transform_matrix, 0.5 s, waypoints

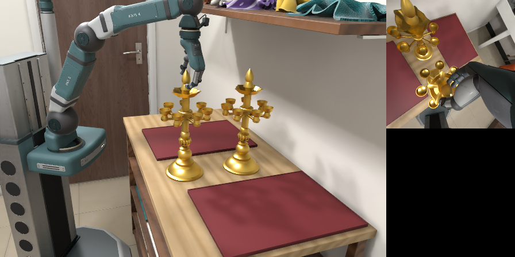R 529 21 364, -44 41 -80, 58 -54 -60, 40, tips 15 19 124, 21 74 125, 4 74 125. Base. Camera 743 -1002 619, -17 91 -39, 98 19 3
matrix: 0.682 0.584 -0.440 0.529 0.731 -0.545 0.410 0.021 0.000 -0.602 -0.799 0.364; gripper: 0.040; thumb: 0.015 0.019 0.124; index: 0.021 0.074 0.125; middle: 0.004 0.074 0.125
base: 0.000 0.000 0.000

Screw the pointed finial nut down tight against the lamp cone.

matrix: -0.385 0.737 -0.556 0.528 0.923 0.307 -0.232 0.026 0.000 -0.602 -0.799 0.364; gripper: 0.039; index: 0.021 0.073 0.125; middle: 0.004 0.073 0.125
